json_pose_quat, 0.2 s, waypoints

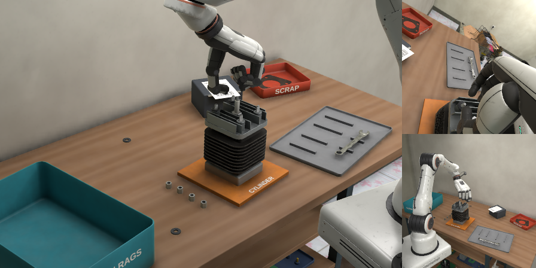R 548 165 204, 0 -1 -100, -11 -99 1, 12, tips 24 42 155, 25 91 157, 9 61 104, -14 57 92, -31 56 82. Base. Camera -661 964 904, 75 -44 -49, -49 -87 2
{"arm": {"position": [0.548, 0.165, 0.204], "rotation": [0.005, 0.998, -0.055, 0.000], "gripper": 0.012, "thumb": [0.024, 0.042, 0.155], "index": [0.025, 0.091, 0.157], "middle": [0.009, 0.061, 0.104], "ring": [-0.014, 0.057, 0.092], "little": [-0.031, 0.056, 0.082]}, "base": [0.000, 0.000, 0.000]}

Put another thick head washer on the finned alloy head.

{"arm": {"position": [0.566, 0.178, 0.220], "rotation": [0.006, 0.998, -0.055, -0.001], "gripper": 0.013, "thumb": [0.024, 0.043, 0.155], "index": [0.025, 0.090, 0.157], "middle": [0.009, 0.062, 0.105], "ring": [-0.014, 0.057, 0.093], "little": [-0.031, 0.056, 0.084]}}
